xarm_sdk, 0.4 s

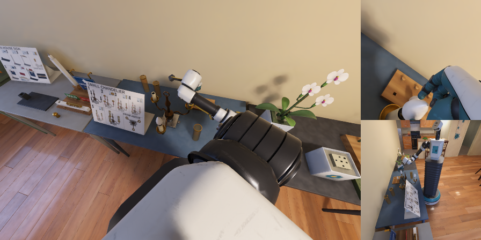R 391 -485 985, 0 0 -100, 50 -87 0, 22, tips 15 21 124, 15 72 125, 7 45 69, -10 41 62, -22 40 56. Base. Head -44 57. Camera 40 -54 1547, 39 -37 -84, -70 -72 0
arm.set_servo_cartesian([390.6, -484.7, 984.6, -180.0, 0.0, 30.0])
arm.set_gripper_position(194)
arm.move_thumb(14.8, 21.4, 123.8)
arm.move_index(15.4, 71.5, 124.8)
arm.move_middle(6.7, 45.2, 69.5)
arm.move_ring(-9.9, 41.3, 62.4)
arm.move_little(-21.7, 40.4, 56.1)
base.move(0.0, 0.0, 0.0)
head.move(-44.3, 57.3)

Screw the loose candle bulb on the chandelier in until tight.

arm.set_servo_cartesian([390.3, -484.5, 984.2, -180.0, 0.1, 30.0])
arm.set_gripper_position(53)
arm.move_thumb(-2.3, 33.0, 124.2)
arm.move_index(32.0, 60.1, 124.8)
arm.move_middle(6.6, 45.2, 68.7)
arm.move_ring(-10.0, 41.3, 62.1)
arm.move_little(-21.2, 40.4, 55.6)
